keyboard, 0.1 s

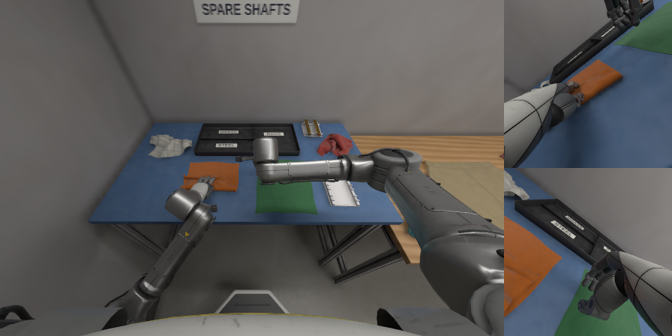R 27 555 493, 0 100 0, 1 0 100, 26, tips 15 30 134, 25 72 135, 6 72 135, -11 72 132. L -187 635 373, 0 100 7, -1 7 -100, 39, tips 30 -105 101, 29 -155 105, 4 -165 112, -19 -157 105. Base. Head 0 48. Camera 629, 0 75 67, 100 0 0

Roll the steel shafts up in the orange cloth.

L> w3 x1
